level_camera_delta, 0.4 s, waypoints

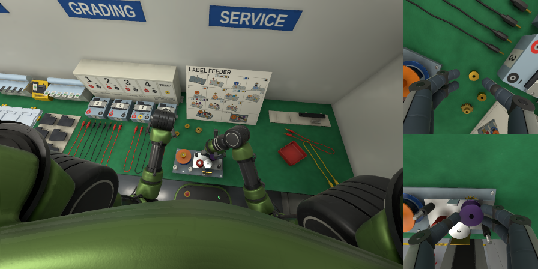R 57 709 216, 0 100 -1, 100 0 1, 33, tips 0 -25 145, 12 25 147, -12 24 147. L -161 700 348, 0 100 0, -28 0 96, 38, tips 0 28 145, 12 -27 147, -12 -27 147. Base. Camera 785, 0 91 42, 100 0 0

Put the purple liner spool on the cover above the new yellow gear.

R500511500500500500485t500513496i500489497m500489497 L500500500500500500501t500500500i500500500m500500500 B500500500
